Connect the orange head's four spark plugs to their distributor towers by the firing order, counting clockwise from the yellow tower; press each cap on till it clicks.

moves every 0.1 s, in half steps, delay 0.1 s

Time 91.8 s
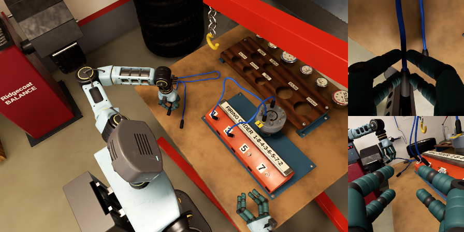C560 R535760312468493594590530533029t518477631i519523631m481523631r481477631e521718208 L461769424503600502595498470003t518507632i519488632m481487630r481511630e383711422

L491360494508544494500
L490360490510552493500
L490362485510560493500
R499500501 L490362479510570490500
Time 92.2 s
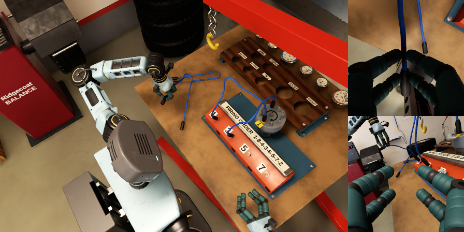C560 R535760312468493594590530533029t518477631i519523631m481523631r481477631e521718208 L459745423508600506584497446003t518507632i519488632m481487630r481511630e381708421

R497500503500498500500 L491364472511576488500
R497502506500496500500 L494366463512584484500
R494506509500494500500 L496372452512590481500e547510526
R490510513500494500500e516502510 L502378441510596479500e549494525
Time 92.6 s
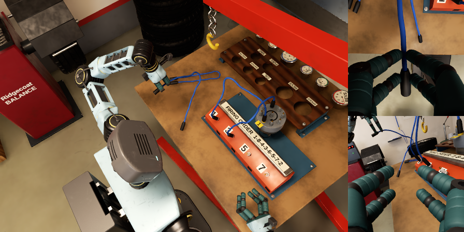C560 R535760313466493594589530534029t518477631i519523631m481523631r481477631e522718208 L459722419518598507551497414003t518507632i519488632m481487630r481511630e384709423

R488514516501494499500 L510386429509598476500e550480520
R485516519503494500500 L521396415508596474500e560468522
R482520519 L534410405505590474500
R479520519503498503500 L552428400502578477500
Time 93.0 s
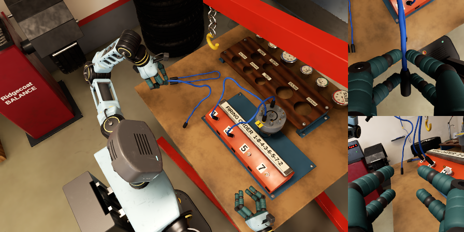C560 R533762316463492592588530538029t518477631i519523631m481523631r481477631e526719211 L461703406534594498497499400003t518507632i519487632m481487630r481511630e393707427

R475522517503500503500e522508521 L566444400498566479500
R475520517506500503500 L576460404497548483500
R475518515504502501500e516516515 L580472411496532487500e601470508
R478514515504502501500e512514514 L581482422496516490500
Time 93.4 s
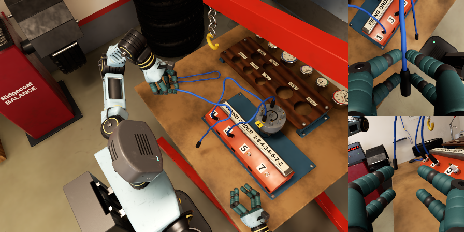C560 R529766319463489592587530539029t518477631i519523631m481523631r481477631e530720215 L472694390541590485462502408003t518507632i519487632m481487630r481511630e410702431

R480512514 L578490434
R482508516503502500500 L570494445497498494500
R483506517 L563498455497494497500
R486504517501500499500 L555500464497492497500
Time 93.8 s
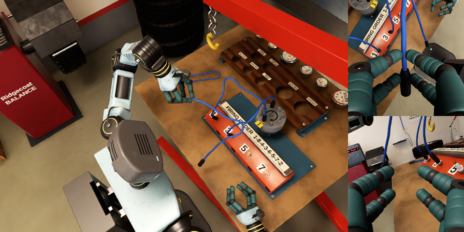C560 R526768322464487592587530538029t518477631i519523631m481523631r481477631e533722217 L486692379543589482459501409003t518507632i519488632m481487630r481511630e425697430

R488502519 L546500472497490497500
R489500520501500499500 L534500480
R489500517 L520498488499494499500
R492500511 L508500494
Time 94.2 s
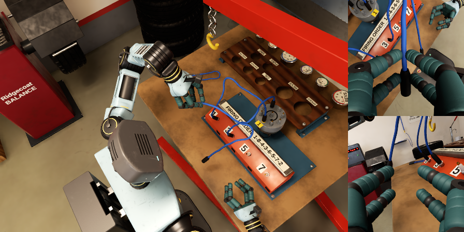C560 R524768325464486592587529539029t518477631i519523631m481523631r481477631e534724219 L494692374544588483463500407003t518507632i519488632m481487630r481511630e433694428

R494500506
hold
R497498500
hold
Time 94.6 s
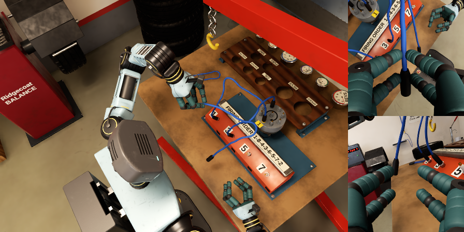C560 R524769327464486592588529539029t518477631i519523631m481523631r481477631e535724220 L495692374544588483464500407003t518507632i519488632m481487630r481511630e434694428

hold
hold
hold
L494500500
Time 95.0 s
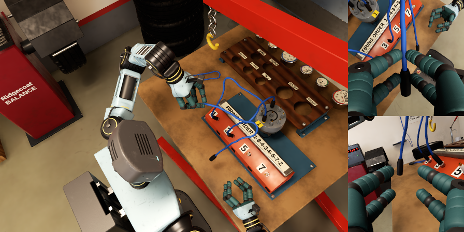C560 R524768326464486592588529539029t518477631i519523631m481523631r481477631e535724220 L495692374544588483464500407003t518507632i519488632m481487630r481511630e434694428

hold
hold
hold
hold
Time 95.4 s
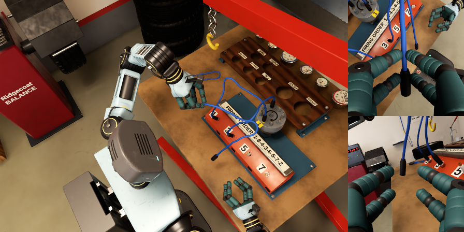C560 R524768326464486592588529539029t518477631i519523631m481523631r481477631e535724220 L494692374544588483464500407003t518507632i519488632m481487630r481511630e434694428

hold
hold
hold
hold
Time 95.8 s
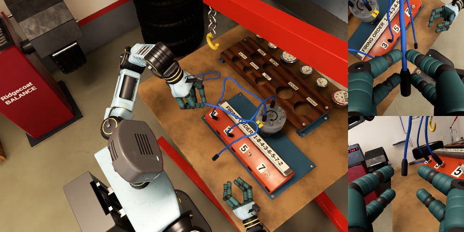C560 R524768326464486592588529539029t518477631i519523631m481523631r481477631e535724220 L494692374544588483464500407002t518507632i519488632m481487630r481511630e434694428

hold
hold
hold
hold
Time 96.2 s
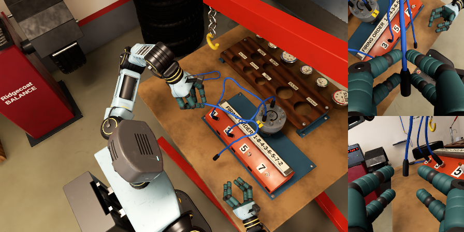C560 R524768326464486592588529539029t518477631i519523631m481523631r481477631e535724220 L494692374544588483464500407002t518507632i519488632m481487630r481511630e434694428

hold
hold
hold
hold
R497498503
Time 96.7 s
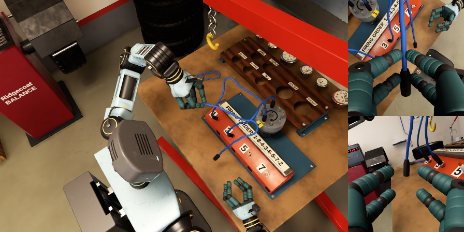C560 R524768326464486592588529539029t518477631i519523631m481523631r481477631e535724220 L494692374544588483464500407002t518507632i519488632m481487630r481511630e434694428

R493498513
R486494529500498503500
R480492547
R476490563499500504500
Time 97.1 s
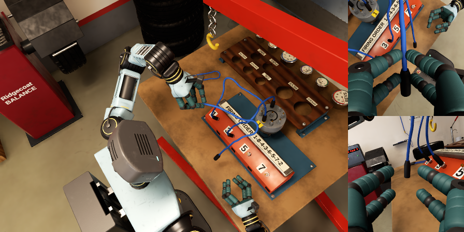C560 R522768329463486592587530539029t518477631i519523631m481523631r481477631e536725221 L494692374544588483464500407002t518507632i519488632m481487630r481511630e434694428

R472490570
R472490570
R474490558497500500500
R480492544
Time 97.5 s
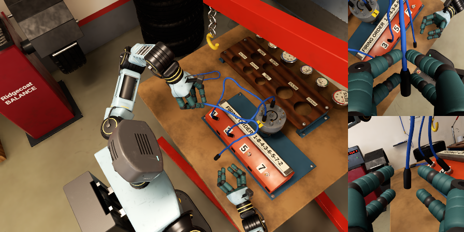C560 R518767341464486592587531539029t518477631i519523631m481523631r481477631e541728228 L494693374544588483464500407002t518507632i519488632m481487630r481511630e434694428

R486496526e513502524
Re509500517
hold
hold
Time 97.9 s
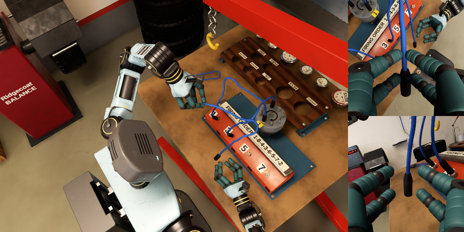C560 R516766346464487592587532539029t518477631i519523631m481523631r481477631e543729233 L494693374544588483464500407002t518507632i519488632m481487630r481511630e434694428

R499498499
R499498501
R496496516500500497500
R492494534499500496500
R487494543
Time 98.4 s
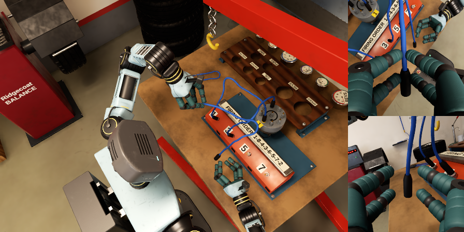C560 R516766347463487592587531539029t518477631i519523631m481523631r481477631e544729233 L494692374544588483464500407002t518507632i519488632m481487630r481511630e434694428

R484494543
R485496533
R489496523
hold
